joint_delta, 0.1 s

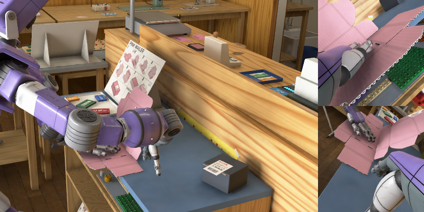R joints 82 62 -64 77 112 -75 -81, 488 -322 877, 0 -2 -100, 7 100 -2, 96, tips 15 -12 123, 21 105 124, 4 106 126, -12 107 121. L joints 71 25 -107 116 -20 -81 96, 375 -33 757, 30 -9 -95, -91 25 -32, 30, tips 55 -104 74, 27 -143 96, 4 -154 101, -18 -147 95. Torso joints 433. Base. Camera -124 -1613 1670, 41 83 -37, 90 -43 3

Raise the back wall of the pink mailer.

R501499500498500499499500t500500500i500501500m500500500r500500500 L504500505496530510493485t500501501i500502502m500512512r500500500
